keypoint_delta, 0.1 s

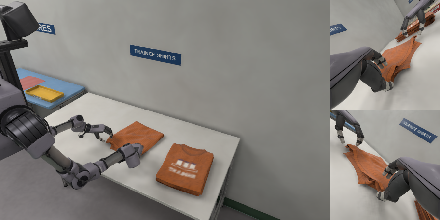R -175 1050 1131, 0 88 47, 0 -47 88, 50, tips 15 15 124, 23 80 126, 5 79 125, -14 79 122, -35 80 110. L -384 1054 1287, 47 88 8, -87 48 -15, 50, tips 15 -15 124, 23 -79 125, 5 -79 125, -14 -80 122, -35 -80 109. Base. Camera 1900, 1 53 85, 100 -2 0

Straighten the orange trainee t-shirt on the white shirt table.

R501509499499498505499502497t500500500i500500500m500500500r500500500l500500500 L499509500499502500506497501t500500500i500500500m500500500r500500500l499500500 B500500500
